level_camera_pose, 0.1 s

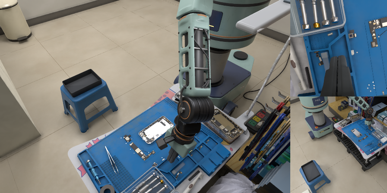R 72 634 308, -26 94 -22, -64 0 77, 0. Camera 1083, -1 71 70, 100 1 0
R518658327474594478436500577000

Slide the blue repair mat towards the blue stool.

R516665327473594478437500577000
